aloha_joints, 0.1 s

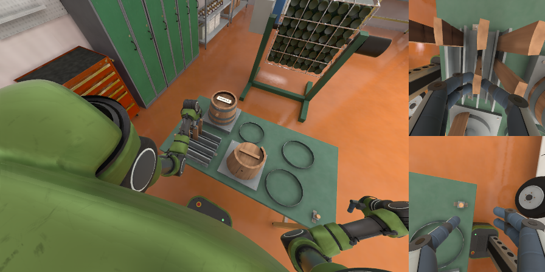R joints 43 13 99 14 -92 120, 427 -575 265, -23 -26 -94, -93 -24 30, 59, tips 0 -39 145, 12 37 146, -12 37 146. L joints 19 14 86 9 -72 163, 553 371 185, -19 -1 -98, 98 3 -19, 11, tips 0 15 146, 12 -14 147, -12 -14 147. Torso joints 784. Base. Camera 92 33 1003, 44 25 -86, 50 -87 0
[0.327, 0.237, 1.498, 0.151, -1.251, 2.838, 0.09, 0.000, 0.015, 0.146, 0.012, -0.014, 0.147, -0.012, -0.014, 0.147, 0.755, 0.235, 1.728, 0.253, -1.603, 2.095, 0.47, 0.000, -0.039, 0.145, 0.012, 0.037, 0.146, -0.012, 0.037, 0.146, 0.784, 0.000, 0.000, 0.000]

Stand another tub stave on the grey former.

[0.327, 0.237, 1.500, 0.150, -1.253, 2.839, 0.00, 0.000, 0.011, 0.144, 0.012, -0.011, 0.145, -0.012, -0.010, 0.145, 0.755, 0.234, 1.728, 0.253, -1.603, 2.095, 0.47, 0.000, -0.039, 0.145, 0.012, 0.038, 0.146, -0.012, 0.038, 0.146, 0.784, 0.000, 0.000, 0.000]
